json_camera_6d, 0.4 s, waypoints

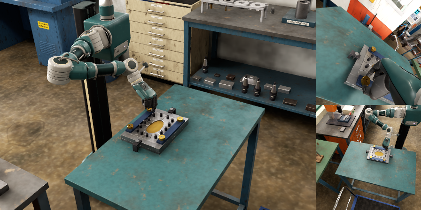R -40 15 1726, 2 84 54, 79 32 -52, 12, tips 15 28 124, 15 65 125, 6 43 74, -10 40 66, -22 39 59. Base. Camera 993, -3 -85 -53
{"arm": {"position": [-0.040, 0.015, 1.726], "rotation": [0.612, -0.438, 0.659, 0.791, 0.316, -0.525], "gripper": 0.012, "thumb": [0.015, 0.028, 0.124], "index": [0.015, 0.065, 0.125], "middle": [0.006, 0.043, 0.074], "ring": [-0.010, 0.040, 0.066], "little": [-0.022, 0.039, 0.059]}, "base": [0.000, 0.000, 0.000]}

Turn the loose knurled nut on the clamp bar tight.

{"arm": {"position": [-0.041, 0.014, 1.727], "rotation": [0.999, -0.004, -0.041, -0.032, 0.541, -0.841], "gripper": 0.000, "thumb": [0.017, 0.045, 0.120], "index": [0.017, 0.049, 0.120], "middle": [0.006, 0.043, 0.069], "ring": [-0.010, 0.040, 0.060], "little": [-0.020, 0.040, 0.055]}, "base": [0.000, 0.000, 0.000]}
